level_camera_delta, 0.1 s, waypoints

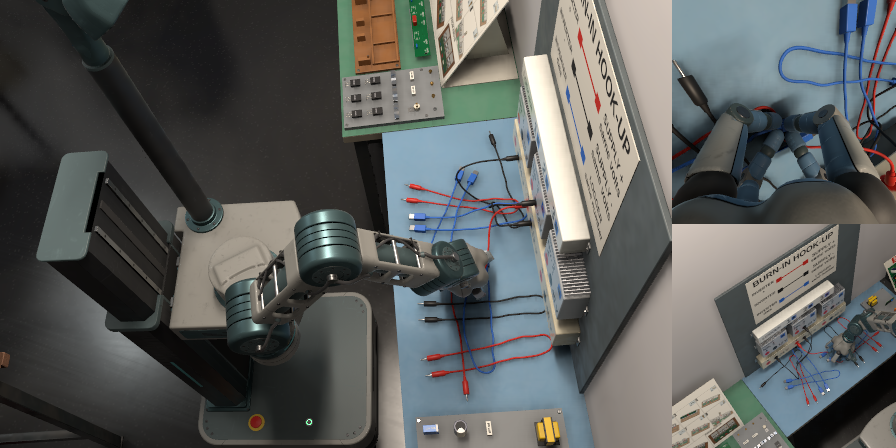R 67 1357 607, 12 93 35, 88 -26 40, 13, tips 0 -17 154, 13 0 152, 0 15 154, -13 0 152. Base. Camera 1377, -14 87 48, 99 16 0

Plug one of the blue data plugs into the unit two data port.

R498500502500500501503t500497501i501500502m500500500r498500502 B500500500
